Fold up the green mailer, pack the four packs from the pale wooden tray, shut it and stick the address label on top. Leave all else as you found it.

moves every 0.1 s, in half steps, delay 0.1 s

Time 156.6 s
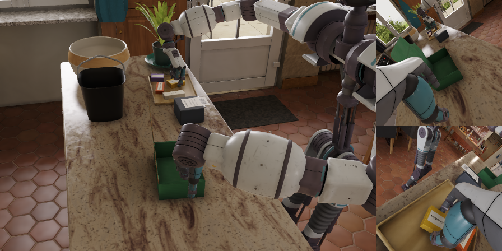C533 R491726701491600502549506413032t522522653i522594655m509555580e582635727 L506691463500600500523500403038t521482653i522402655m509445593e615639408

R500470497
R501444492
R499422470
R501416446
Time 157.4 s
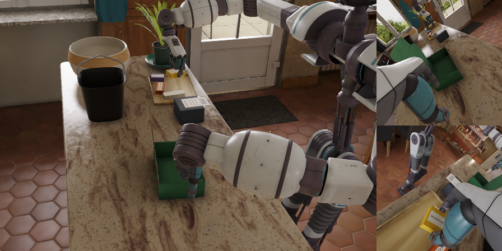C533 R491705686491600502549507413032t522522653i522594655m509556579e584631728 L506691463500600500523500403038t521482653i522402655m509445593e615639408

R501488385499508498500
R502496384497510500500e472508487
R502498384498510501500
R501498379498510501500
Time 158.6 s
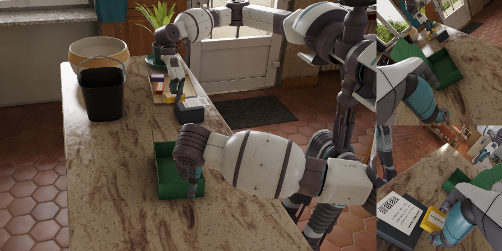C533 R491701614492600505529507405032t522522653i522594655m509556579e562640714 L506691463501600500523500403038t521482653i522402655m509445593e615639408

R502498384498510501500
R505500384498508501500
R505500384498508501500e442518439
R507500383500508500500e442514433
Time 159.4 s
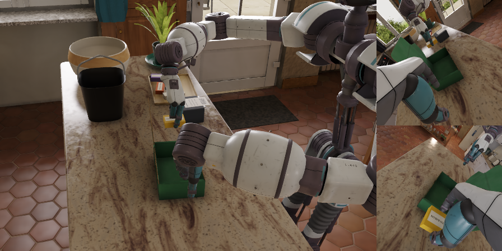C533 R493701565493600505518507402032t522522653i522594655m509556579e537649688 L506691463500600500523500403038t521482653i522402655m509445593e615639408

R513500385e452512413
R515502384498502501500e454512409
R515502384e457512407
R513504385e463512405
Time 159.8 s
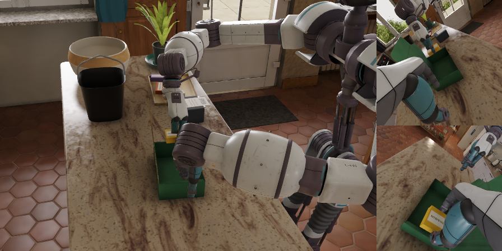C533 R496701541493600505516506402032t522522653i522594655m509556579e527652670 L506691463500600500523500403038t521482653i522402655m509445593e615639408

R513514390498502501500e470514407
R513532403e478520418
R509562434
R505580461
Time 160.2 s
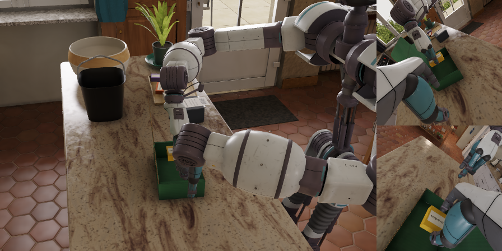C533 R499704518493600505515506401032t522522653i522594655m509556579e520655650 L506691463500600500523500403038t521482653i522402655m509445593e615639408

R502586483
R501580492
R500562497
R502544499t500507499i501493499e504514499
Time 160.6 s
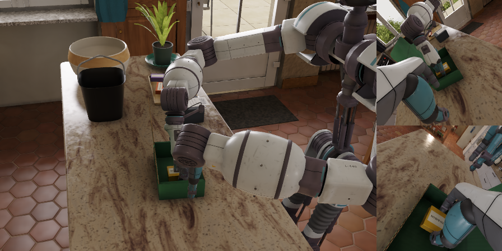C533 R499721512493600505515506401032t522522653i522594655m509556579e521664645 L506691463500600500523500403038t521482653i522402655m509445593e615639408

R501522502t500502500i500498500
R501508502t500499500i500501500
hold
Rt500499500i500501500
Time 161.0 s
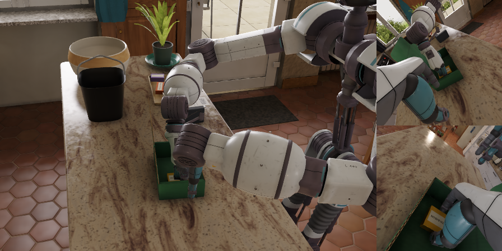C533 R499727512493600505515506401033t522522653i521595655m509556579e521665644 L506691463500600500523500403038t521482653i522402655m509445593e615639408

Rt500499500
Rt500497500i500503500
Rt500494500i500507500m500499504
Rt500494500m500500507
Ri500504500m500500507
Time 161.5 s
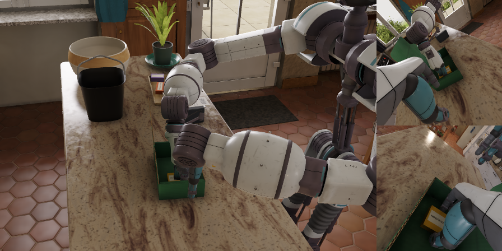C533 R499727512493600505515506401041t521517653i521601655m509555581e521666645 L506691463500600500523500403038t521482653i522402655m509445593e615639408

Rm500500508
Ri500499500m500499506
Rm500499505
Rm500500503
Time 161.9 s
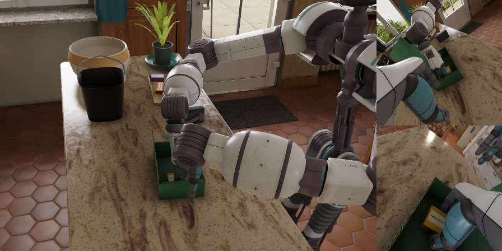C533 R499727512493600505515506401044t521514653i521602655m509554590e521666645 L506691463500600500523500403038t521482653i522402655m509445593e615639408

Rm500500502
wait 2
R500472500
R500440500
R497406500
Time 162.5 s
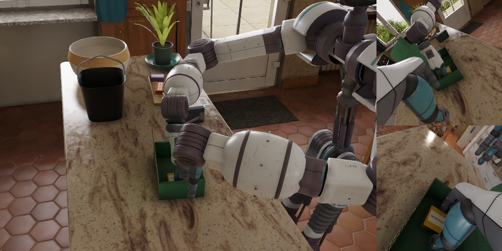C533 R500725512493600505515506401044t521514653i521602655m509554593e521665645 L506691463500600500523500403038t521482653i522402655m509445593e615639408

R499398506t500498500i500502500
R496414537502504499500t500494500i500506500e496454534
R490444571502510499500t500493500i500507500e509464567
R485472601500512500500e523478594
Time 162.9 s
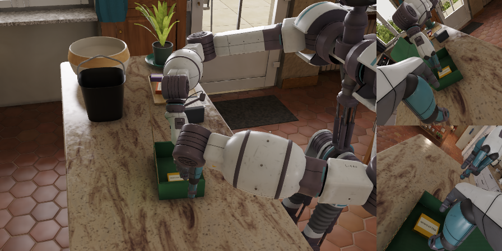C533 R499704516492600505513506401049t521511653i521606655m509554593e520654652 L506691462500600501523500403038t521482653i522402655m509445593e615639408

R487490615500512500500e533486604
R486494618500514500500e542488605
R487494615500514500500e548486602
R487496612500514500500e550484598
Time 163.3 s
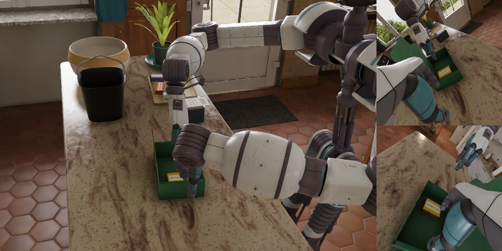C533 R496702537492600505505506400054t521507653i521609655m509554593e526653668 L506691463500600500523500403038t521482653i522402655m509445593e615639408

R485498614502514499500e553482593
R485496614502514499500e556480591
R484492615500516500500e561476587
R484500615499520498500e566478583
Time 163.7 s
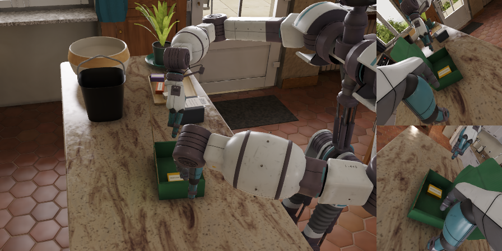C533 R493701560492600506495505400054t521507653i521609655m509554593e537649689 L506691463500600500523500403038t521482653i522402655m509445593e615639408

R484498615500524500500e568476579
R481496615500528500500e570472575
R480502613500532500500e571472571
R480500613500534500500
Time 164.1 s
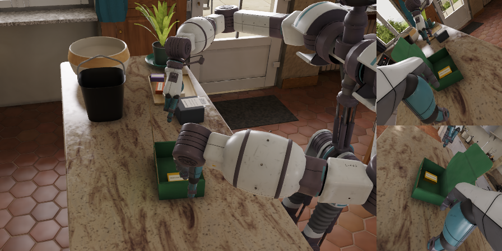C533 R490701588494600506475505403054t521507653i521609655m509554593e556642709 L506691463500600500523500403038t521482653i522402655m509445593e615639408

R478498614501536502500
R478500614501536502500
R478502614498536501500
R480500613498536501500
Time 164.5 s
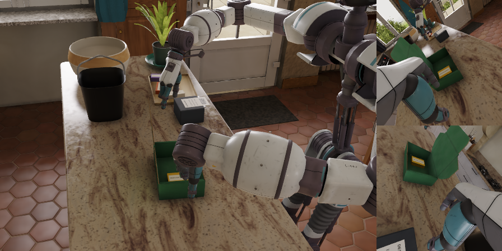C533 R486700608495600507454504411054t521507653i521609655m509554593e567638718 L506691463500600500523500403038t521482653i522402655m509445593e615639408

R478500614501536502500
R480500613501536502500
R478498614500536500500
R478500614498536501500
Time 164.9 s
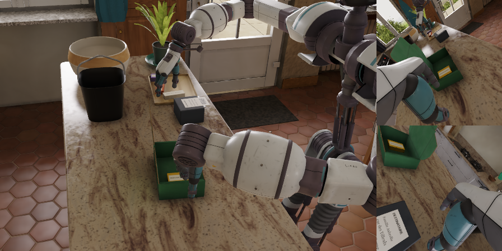C533 R481700632496600508433503426054t521507653i521609655m509554593e581632726 L506691463500600500523500403038t521482653i522402655m509445593e615639408

R478500614500536503500
R480500613501536502500
R480500613501538502500
R480500613500538503500
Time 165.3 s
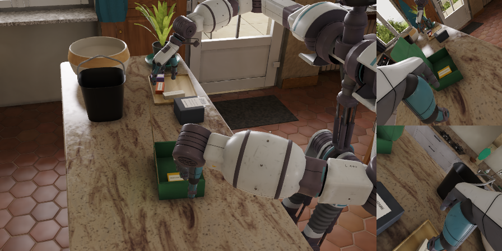C533 R477700656498600508416502446054t521507653i521609655m509554593e592626731 L506691463500600500523500403038t521482653i522402655m509445593e615639408

R478500614500536503500e533486510
R478500614500536500500e530494509
R478502614500536500500
R478504614501534502500
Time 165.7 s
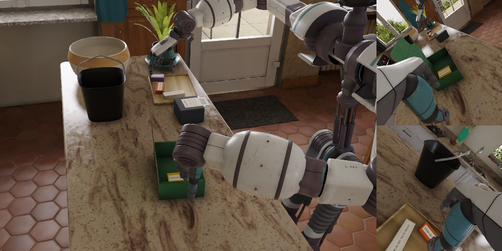C533 R473701680499600507405501470054t521507653i521609655m509554593e599623733 L506692463501600500523500403038t521482653i522402655m509445593e615640407

R481520612501530502500
R481536605501526502500
R482546596501520502500
R486552575501512502500
